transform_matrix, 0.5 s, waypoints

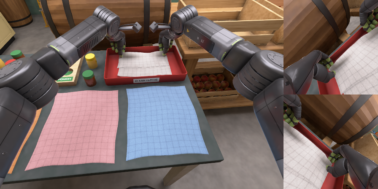R 750 -146 39, -1 0 -100, 99 16 -1, 16, tips 15 32 124, 21 64 125, 4 63 125, -13 64 122, -28 66 110. L 744 60 40, -1 1 -100, -99 12 1, 15, tips 15 -32 124, 21 -64 125, 4 -61 124, -12 -62 121, -27 -64 110. Base. Head -3 42. Camera 155 -5 445, 63 -4 -78, -5 -100 1
right matrix: -0.163 0.987 -0.007 0.750 0.987 0.163 0.001 -0.146 0.002 -0.007 -1.000 0.039; gripper: 0.016; thumb: 0.015 0.032 0.124; index: 0.021 0.064 0.125; middle: 0.004 0.063 0.125; ring: -0.013 0.064 0.122; little: -0.028 0.066 0.110
left matrix: -0.116 -0.993 -0.005 0.744 -0.993 0.116 0.005 0.060 -0.005 0.006 -1.000 0.040; gripper: 0.015; thumb: 0.015 -0.032 0.124; index: 0.021 -0.064 0.125; middle: 0.004 -0.061 0.124; ring: -0.012 -0.062 0.121; little: -0.027 -0.064 0.110
base: 0.000 0.000 0.000
head: -0.052 0.734

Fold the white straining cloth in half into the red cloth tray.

right matrix: -0.163 0.987 -0.017 0.740 0.987 0.163 0.002 -0.146 0.004 -0.017 -1.000 0.061; gripper: 0.024; thumb: 0.015 0.027 0.124; index: 0.021 0.066 0.126; middle: 0.004 0.067 0.125; ring: -0.013 0.065 0.122; little: -0.027 0.067 0.110
left matrix: -0.116 -0.993 -0.006 0.735 -0.993 0.116 0.005 0.059 -0.004 0.007 -1.000 0.064; gripper: 0.024; thumb: 0.015 -0.027 0.125; index: 0.021 -0.065 0.125; middle: 0.004 -0.067 0.126; ring: -0.012 -0.065 0.122; little: -0.027 -0.068 0.110
